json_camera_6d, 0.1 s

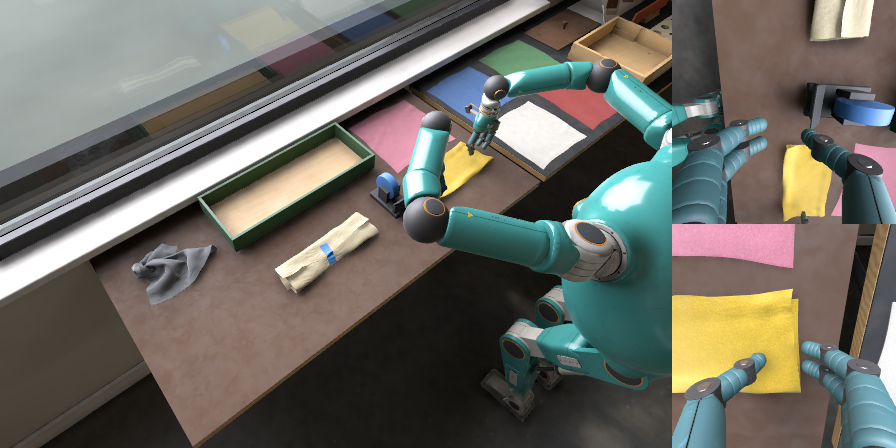R 473 -257 1542, 0 62 79, 74 -53 42, 38, tips 0 -28 146, 12 27 147, -12 27 147. L 249 -95 1293, 3 60 80, -64 -60 48, 37, tips 0 27 145, 12 -26 146, -12 -26 146. Base. Camera 1119, -2 -60 -80
{"right": {"position": [0.473, -0.257, 1.542], "rotation": [-0.671, -0.584, 0.457, 0.742, -0.526, 0.417], "gripper": 0.038, "thumb": [0.000, -0.028, 0.146], "index": [0.012, 0.027, 0.147], "middle": [-0.012, 0.027, 0.147]}, "left": {"position": [0.249, -0.095, 1.293], "rotation": [-0.771, 0.523, -0.362, -0.635, -0.605, 0.480], "gripper": 0.037, "thumb": [0.000, 0.027, 0.145], "index": [0.012, -0.026, 0.146], "middle": [-0.012, -0.026, 0.146]}, "base": [0.000, 0.000, 0.000]}

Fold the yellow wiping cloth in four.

{"right": {"position": [0.473, -0.251, 1.549], "rotation": [-0.669, -0.586, 0.458, 0.744, -0.524, 0.416], "gripper": 0.038, "thumb": [0.000, -0.028, 0.145], "index": [0.012, 0.027, 0.147], "middle": [-0.012, 0.028, 0.146]}, "left": {"position": [0.246, -0.092, 1.291], "rotation": [-0.772, 0.522, -0.362, -0.635, -0.604, 0.481], "gripper": 0.037, "thumb": [0.000, 0.028, 0.145], "index": [0.012, -0.026, 0.146], "middle": [-0.012, -0.026, 0.146]}, "base": [0.000, 0.000, 0.000]}
